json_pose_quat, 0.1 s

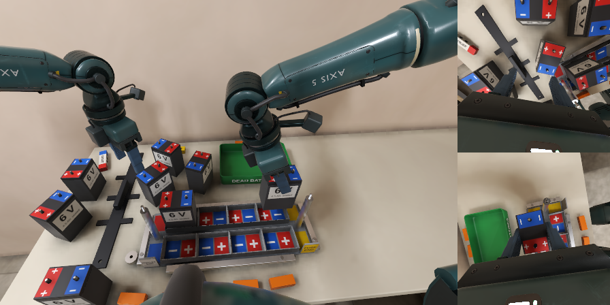R 379 -176 150, -4 -41 -91, -100 9 0, 47. L 498 158 145, 0 0 -100, -74 -68 0, 67. Base. Head -10 42. Camera 112 -15 485, 73 -13 -67, -17 -98 0
{"right": {"position": [0.379, -0.176, 0.150], "rotation": [0.157, 0.659, -0.721, 0.144], "gripper": 0.047}, "left": {"position": [0.498, 0.158, 0.145], "rotation": [0.001, 0.916, -0.402, 0.000], "gripper": 0.067}, "base": [0.000, 0.000, 0.000], "head": [-0.175, 0.733]}

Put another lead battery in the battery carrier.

{"right": {"position": [0.377, -0.173, 0.140], "rotation": [0.161, 0.657, -0.722, 0.146], "gripper": 0.037}, "left": {"position": [0.497, 0.147, 0.148]}}
